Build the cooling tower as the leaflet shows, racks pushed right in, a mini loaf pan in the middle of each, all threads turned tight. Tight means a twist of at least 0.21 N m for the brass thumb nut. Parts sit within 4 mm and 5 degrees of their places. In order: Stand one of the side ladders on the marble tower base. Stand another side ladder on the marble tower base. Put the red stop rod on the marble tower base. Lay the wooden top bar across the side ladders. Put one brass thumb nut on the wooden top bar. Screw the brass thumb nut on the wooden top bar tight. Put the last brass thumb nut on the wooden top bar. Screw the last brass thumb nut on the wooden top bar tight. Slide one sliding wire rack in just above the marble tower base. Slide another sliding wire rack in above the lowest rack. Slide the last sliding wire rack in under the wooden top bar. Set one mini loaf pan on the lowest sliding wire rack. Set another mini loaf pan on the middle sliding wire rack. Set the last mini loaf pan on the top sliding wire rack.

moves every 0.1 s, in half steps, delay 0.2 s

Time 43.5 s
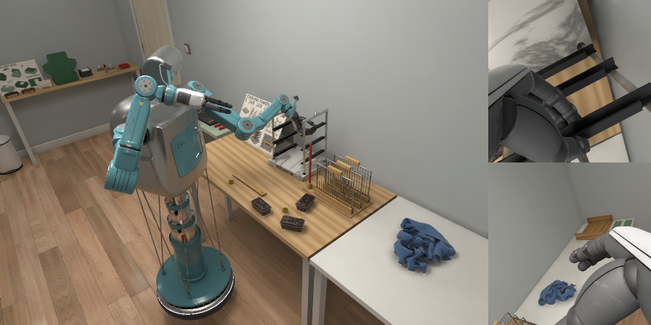C532 R469604511564549559568499427096t515488623i521606624m504606625e395639465 L575706658585515450510401489010t515467624i521442625m504442625e486685628

L500502498
L502506498
L502510498
L500508500
L500508500
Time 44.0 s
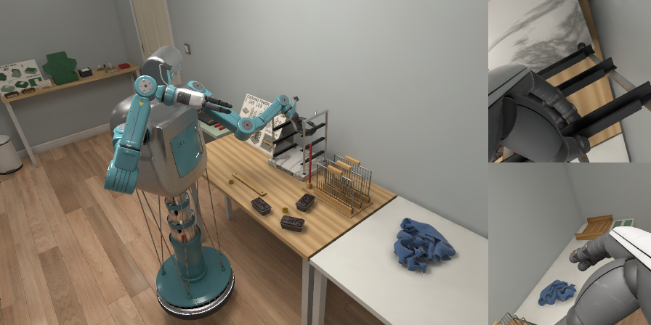C532 R469604511564549559568499427096t515488623i521606624m504606625e395639465 L575707658585515450510401489010t515467624i521442625m503443625e485686628

L500508500
L500510500
L498510500
L498510500i499508497m501505498
hold
